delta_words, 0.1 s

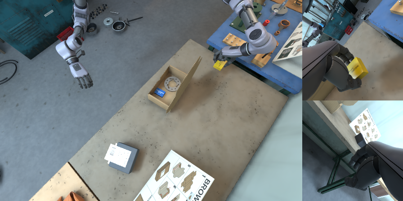R -430 753 406, -1 91 -40, 69 -29 -67, 32, tips 15 24 124, 23 70 125, 5 70 125, -13 71 122, -33 72 110. L 382 707 500, -17 97 -19, 75 0 -66, 43, tips 15 -19 124, 23 -77 125, 5 -76 125, -12 -42 56, -28 -39 51. Base. Camera 802, -5 93 35, 100 5 0

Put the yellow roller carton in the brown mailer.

R right 0 tipaway 0t500500500i500501500m500501500r500501500l500500500 L up 31 tipaway 0 close 15t502481496i499508499m500513496r500501501l500500500 B500500500
